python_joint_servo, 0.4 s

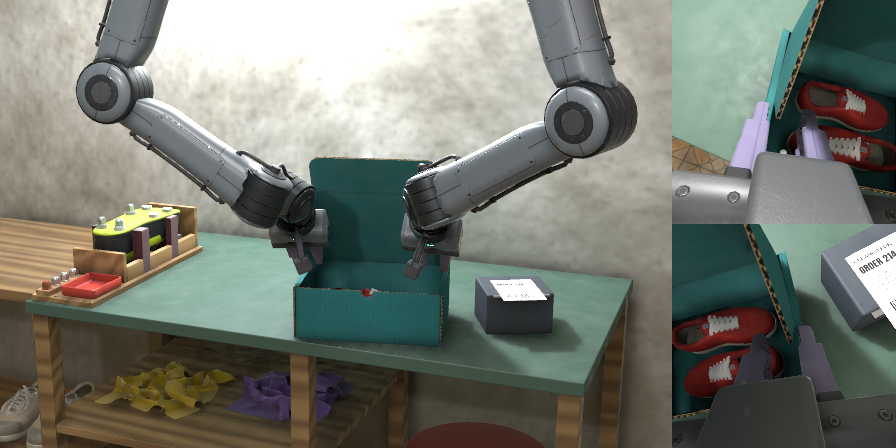R joints -7 26 -71 92 44 -29 30, 305 -67 143, 71 17 -68, 17 -98 -6, 28. L joints -8 25 -81 90 74 -36 38, 254 150 144, 72 17 -68, 28 -96 6, 28. Torso joints 687. Base. Camera -1396 -601 669, 89 38 -25, 39 -92 0
right.servo_j([-0.124, 0.451, -1.231, 1.608, 0.767, -0.502, 0.521])
right.gripper.move(0.028)
left.servo_j([-0.132, 0.436, -1.412, 1.563, 1.296, -0.637, 0.665])
left.gripper.move(0.028)
torso.move(0.687)
base.move(0.000, 0.000, 0.000)

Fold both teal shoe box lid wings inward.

right.servo_j([-0.161, 0.539, -1.347, 1.850, 0.874, -0.551, 0.280])
right.gripper.move(0.031)
left.servo_j([-0.326, 0.587, -1.225, 1.748, 1.125, -0.563, 0.729])
left.gripper.move(0.012)
